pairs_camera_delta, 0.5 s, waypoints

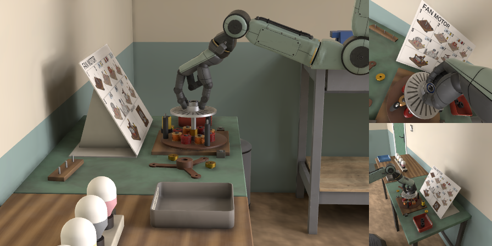R 28 -58 1792, 1 97 25, -92 -9 39, 30, tips 21 32 149, 31 81 150, 8 80 150, -14 51 67. Base. Camera 511, -1 -97 -25

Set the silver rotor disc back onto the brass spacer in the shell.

position x=+1 y=+4 z=+1 rotation rx=+0.0 ry=+0.0 rz=+0.1 grip=-14 thumb thumb_x=+0 thumb_y=+19 thumb_z=-5 index index_x=-1 index_y=-11 index_z=-3 middle middle_x=+0 middle_y=-9 middle_z=-3 ring ring_x=+0 ring_y=+0 ring_z=+0 | base forward=+0 left=+0 turn_left=+0.0
